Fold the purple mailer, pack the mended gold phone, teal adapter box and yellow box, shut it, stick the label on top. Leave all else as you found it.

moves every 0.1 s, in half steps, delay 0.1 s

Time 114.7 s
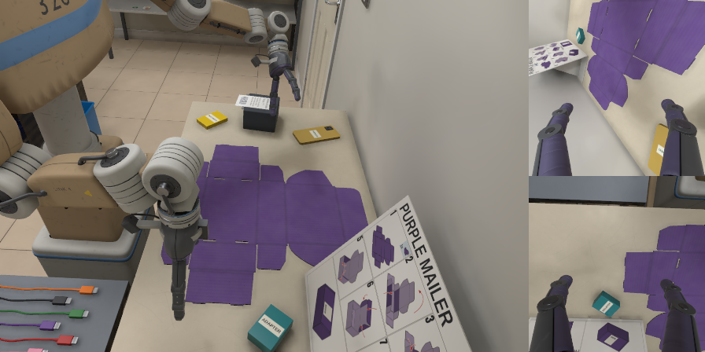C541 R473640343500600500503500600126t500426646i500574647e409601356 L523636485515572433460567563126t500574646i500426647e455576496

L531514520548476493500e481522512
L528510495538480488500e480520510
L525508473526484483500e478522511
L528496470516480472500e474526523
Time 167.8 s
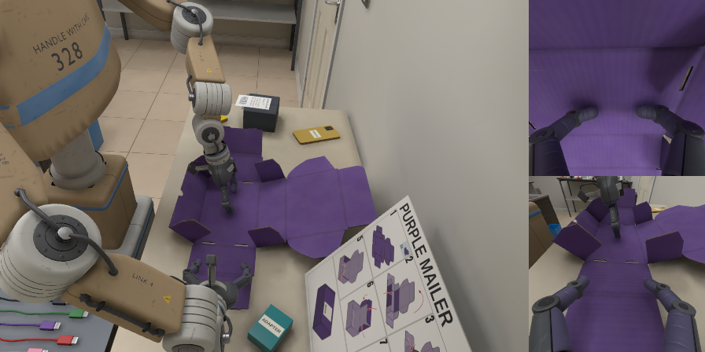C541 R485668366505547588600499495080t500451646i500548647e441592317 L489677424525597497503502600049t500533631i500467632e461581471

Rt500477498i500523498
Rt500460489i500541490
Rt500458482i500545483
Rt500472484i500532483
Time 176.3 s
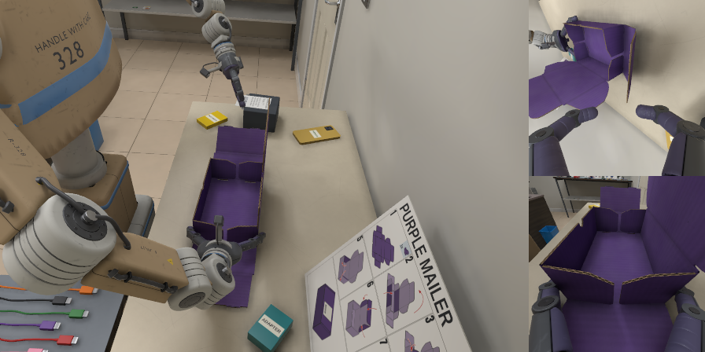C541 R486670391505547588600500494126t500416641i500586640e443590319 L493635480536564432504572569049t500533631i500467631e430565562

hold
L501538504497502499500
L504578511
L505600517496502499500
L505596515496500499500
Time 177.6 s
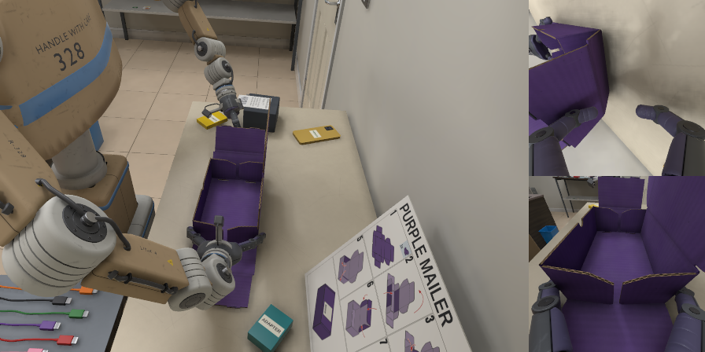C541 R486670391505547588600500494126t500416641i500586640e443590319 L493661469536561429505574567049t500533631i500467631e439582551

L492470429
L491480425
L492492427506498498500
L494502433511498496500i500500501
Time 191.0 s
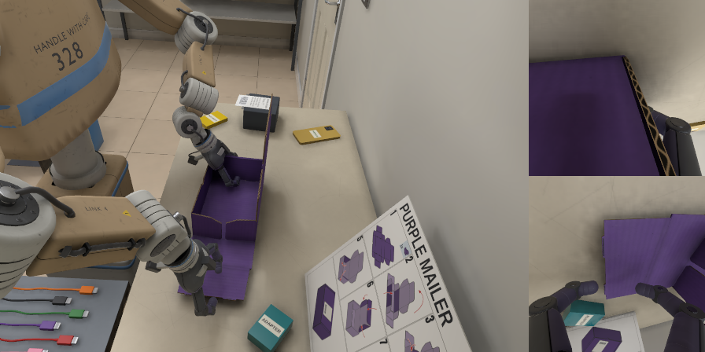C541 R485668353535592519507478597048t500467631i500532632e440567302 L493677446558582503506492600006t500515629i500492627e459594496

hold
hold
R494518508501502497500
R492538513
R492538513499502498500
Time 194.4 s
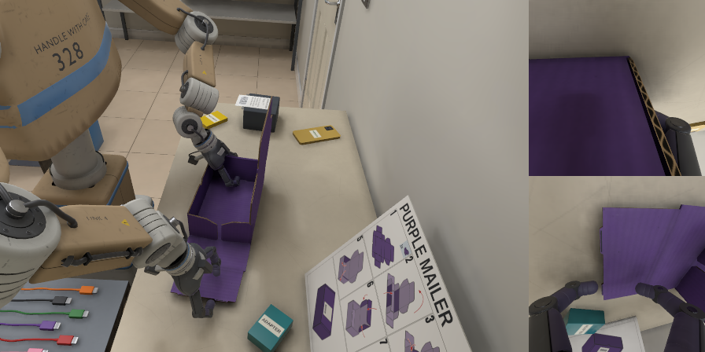C541 R483673355537591518510477597049t500467631i500532632e439571303 L493677446557582503507492599006t500515629i500492627e459594496

R489504537504504501500
R499494542508502498500
R503482549511502494500
R507458548518502492500t500508499
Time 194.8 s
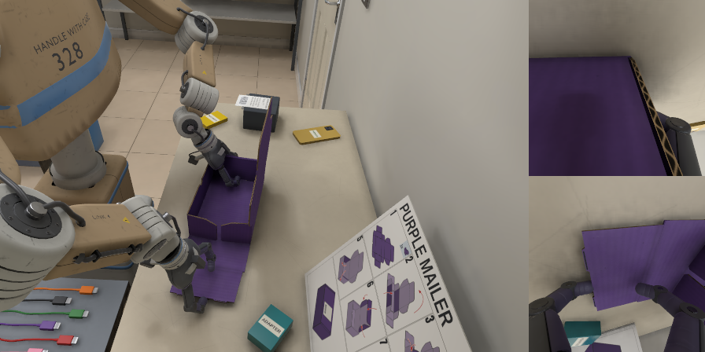C541 R480675360537591518514475596055t500460632i500532632e441574305 L493677446558582503506492599006t500515629i500493627e459593496

R506434546524500490500t500513498 Li500501500
R504424545529500493500t500519497
R506426538530500495500t500516497 L494502494t500492498i500502500
R505428536528500495500t500508499
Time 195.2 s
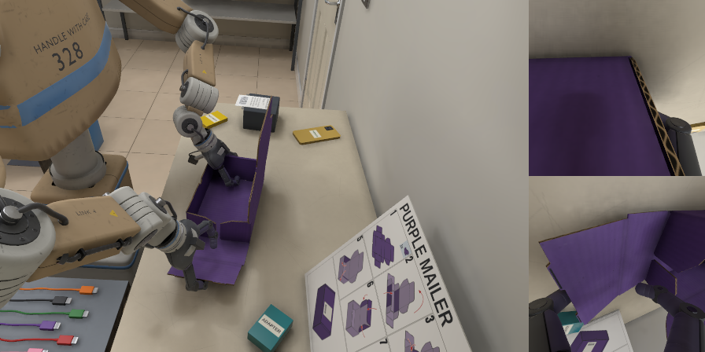C541 R481664368542586530514461591049t500467631i500532632e438571302 L493677446557582502507493600006t500515630i500493627e459593497

R505432542522500495500t500504500e494478489
R506440553511500496500t500501501e520482510
R508448560506498498500t500499500e538484526
R509458568t500498499e552484538
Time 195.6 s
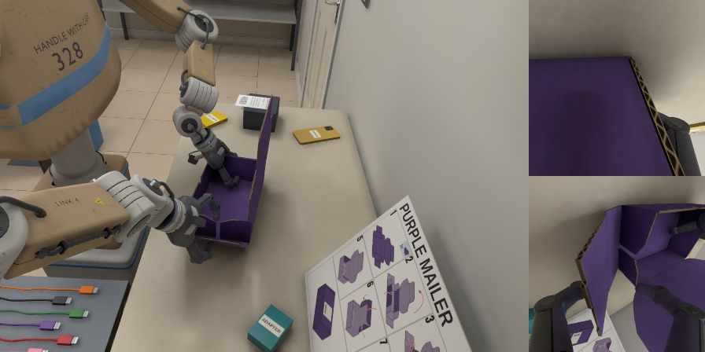C541 R482650377544579542513448584043t500473631i500532632e436567299 L492677446557582501507493600006t500515630i500492627e459593497

R508466573t500498499
R509476575t500498499
R509484575t500498500
R507494569
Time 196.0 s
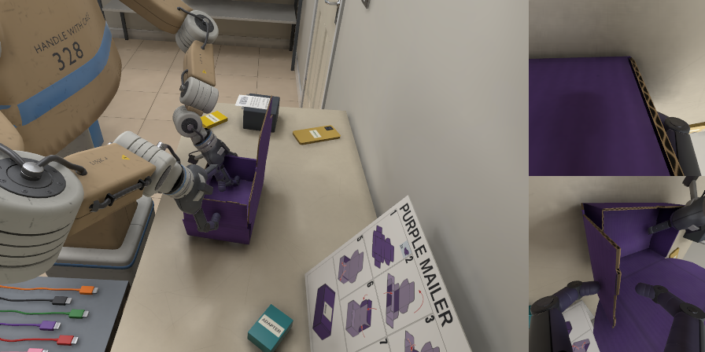C541 R484644391544578544512447584047t500469630i500532632e447565309 L492677446557582502507493600006t500515630i500492627e459593497

R507504561t500499500
R505518555
R505528551t500501500e525522553
R504540541
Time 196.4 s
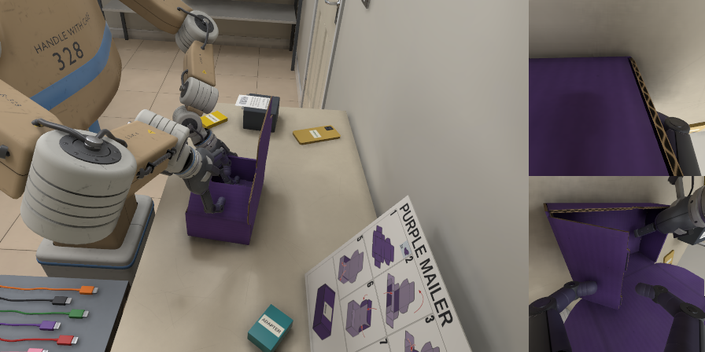C541 R486645404544579543512447584050t500466630i500532632e456567321 L492677446557582502507493600005t500515630i500492627e459593497

R501540525t500501501
R495502485510500499500
R488456441522500497500
R483444407526500496500
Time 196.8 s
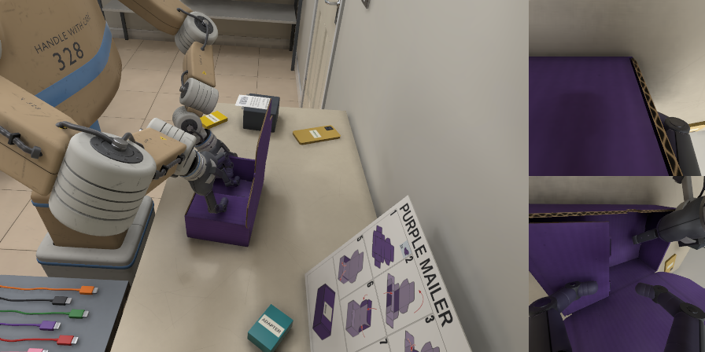C541 R487650408544578545512445583048t500468630i500532632e456571324 L492677446557582503506492599006t500515630i500492627e459594496

R483456394523500495500t500499501
R484474390521502493500e388484397
R481484386519502494500e388480416
R480490385515502493500
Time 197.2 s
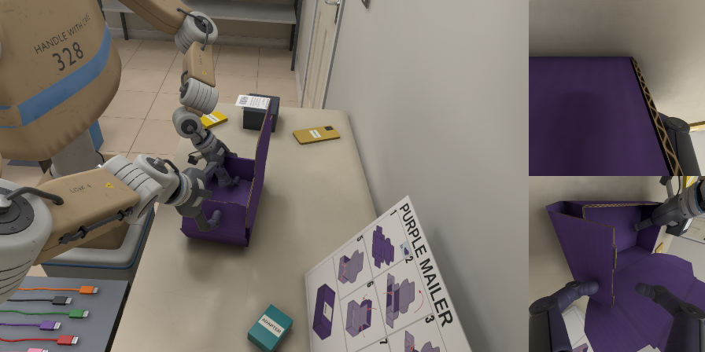C541 R484642388546568556511433573048t500467631i500532632e437568300 L492677446558582503506492599006t500515630i500492627e459594496

R483492392513504494500
R489494430509502495500
R493496477
hold
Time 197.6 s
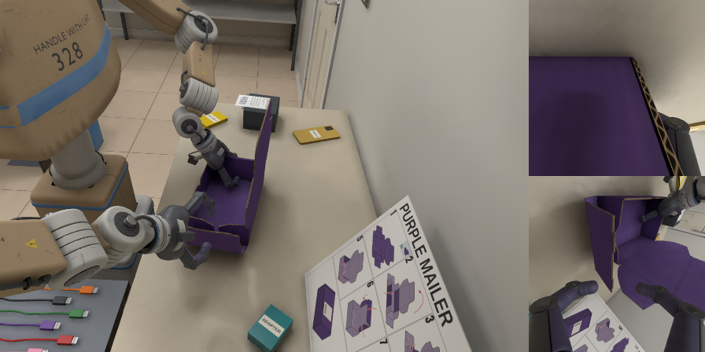C541 R481640367550561561510426566049t500467631i500532632e417564289 L492677446558582502507492599006t500515630i500492627e459593496

hold
R486532481500504500500
R475566466500506500500
R476580476500506500500
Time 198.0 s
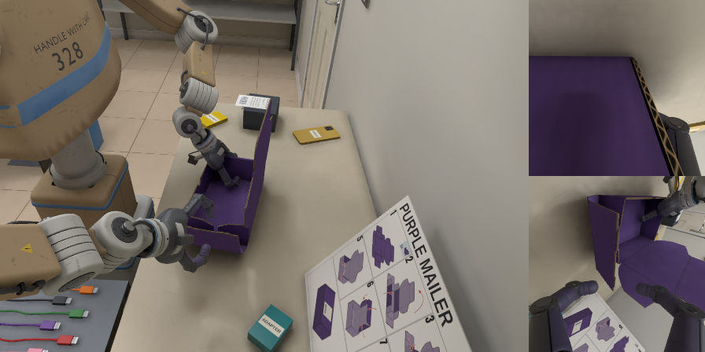C541 R480642366550561561510426566049t500467631i500532632e416565289 L492677446557582502507493599006t500514630i500492627e459593496

R488572502
R498556526498502501500
R504536541e539532525
R507502555e538516522
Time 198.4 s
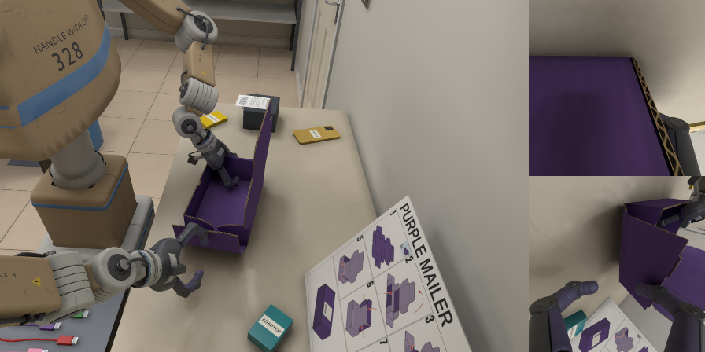C541 R478658364552561560512426566049t500467631i500532632e419573292 L492677446557582502507492599006t500514630i500492627e459593496

R511478568
R511470574
R512476578
R511490576496502499500
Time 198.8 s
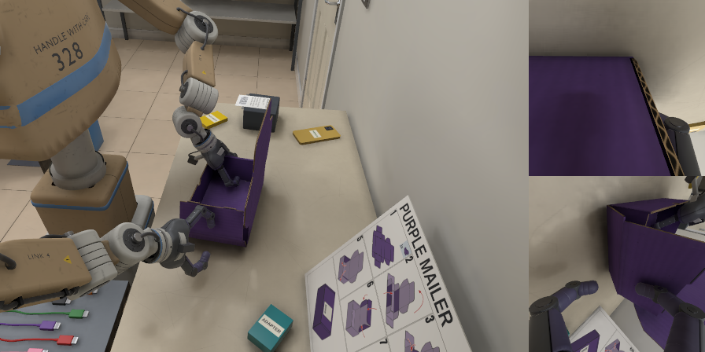C541 R480656377552561559512426566048t500467631i500532632e427576296 L492677446557582502507493599006t500514630i500492627e459594496

R510502570489502499500i500501500
R508508560481502500500t500500499
R507512548471504501500
R503514535459504502500e568498564
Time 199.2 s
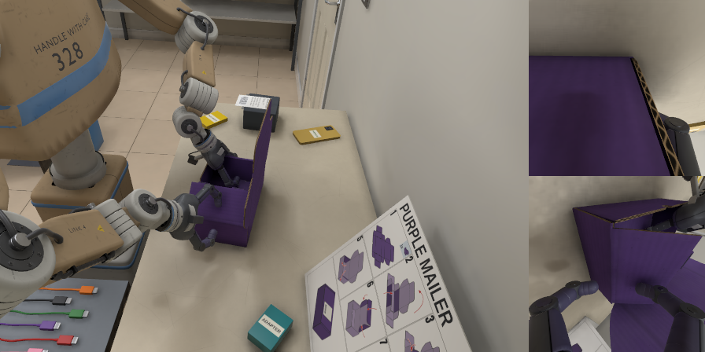C541 R482657391553565555513431571048t500467631i500532631e436581305 L492677446557582502507492599006t500514630i500492627e459594496

R498514520451504505500e577486578
R499514511445504505500e582486600
R500516508444504503500e580494628
R502516506442502502500t500501501e571504658
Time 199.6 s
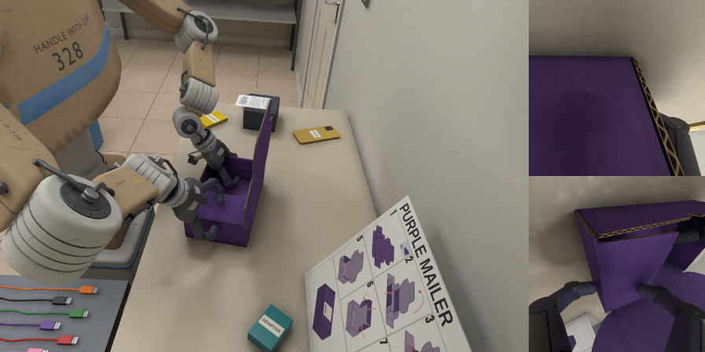C541 R483660395552580530516456588050t500467631i500533631e450580320 L492677446557582502507492599006t500514630i500492627e459593496

R503516503446504500500e550510665
R504508501462504499500i500500501e526508616
hold
hold
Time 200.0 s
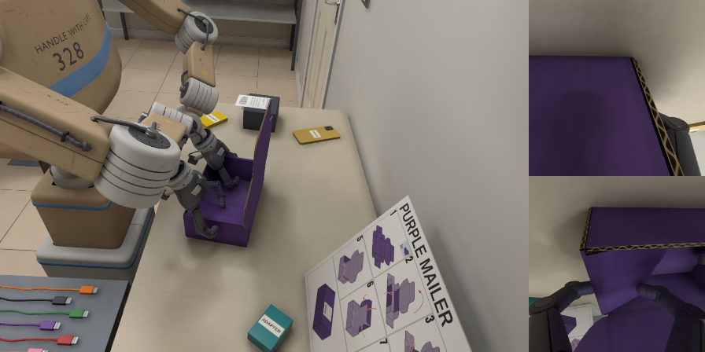C541 R483663396553585503516487598050t500466632i500533631e461581347 L492677446557582502507493600006t500514630i500492627e459594496

Rt500501499
Rt500501499
hold
R497500499i500494499
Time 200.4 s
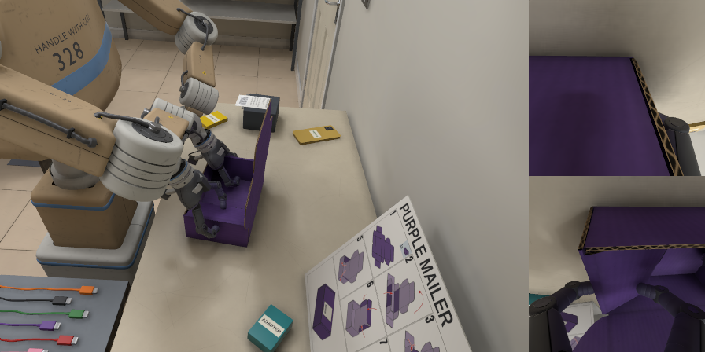C541 R483664395552585500517489598050t500467631i500534632e461581349 L492677446557582502507492599006t500514630i500492627e459594496

R496510495495502497500t500500501
R497520490492502496500
R496524489494502495500t500503500i500495499
R496522489496500495500t500504499i500495499
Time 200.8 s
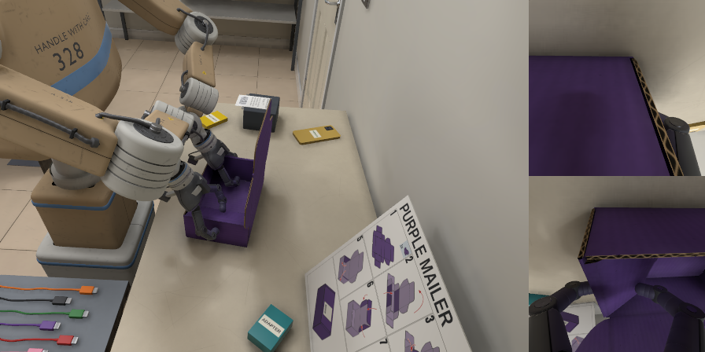C541 R483666395554584498518491598048t500467632i500531631e460583350 L492677446557582502507492600006t500514630i500492627e459594496

R495520491497500497500t500504497i500495498 Lt500493496i500502501
R496518493
R496516493497500499500t500504499i500494499
R498512492
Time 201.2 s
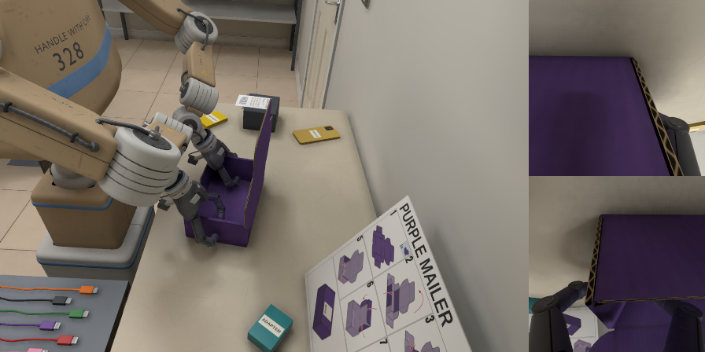C541 R483670393555583496518493598039t500471629i500527629e459585350 L492677446557582502507492599006t500514630i500492627e459594496

R496510495499500496500t500503500i500495500
R498508494t500503499i500495499
R497504497497500499500t500503499i500494499
R499498496498500501500t500504499i500493498
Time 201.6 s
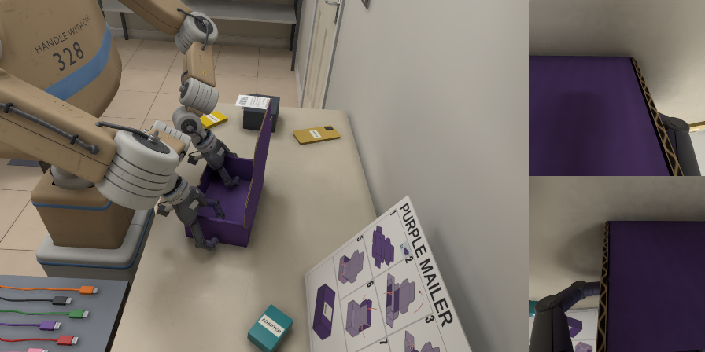C541 R483673391557582495518494598032t500475629i500524629e458587349 L492677446557582502507492599006t500514630i500492627e459594496

Rt500504499i500492498
Ri500491498
R498496494496500501500t500503499i500490497
R498494492494500500500t500503500i500489497
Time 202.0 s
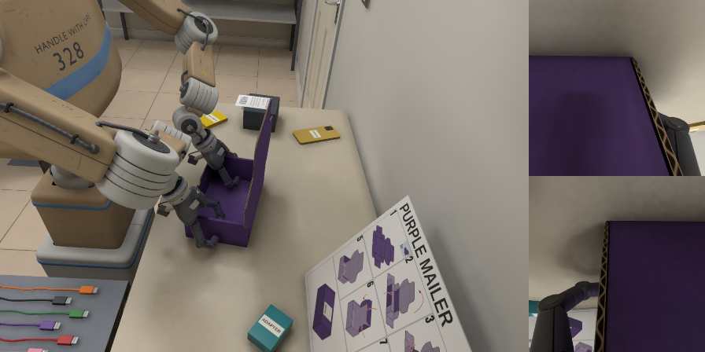C541 R483673391557582495518494598026t500480628i500523629e458587350 L492677446557582502506492600006t500514630i500492627e459594496

R496494495494500500500t500504500i500488496
R498494494494500500500t500504499i500487495
R498492494492500502500t500504499i500485494
R498494492492500502500t500505498i500484493
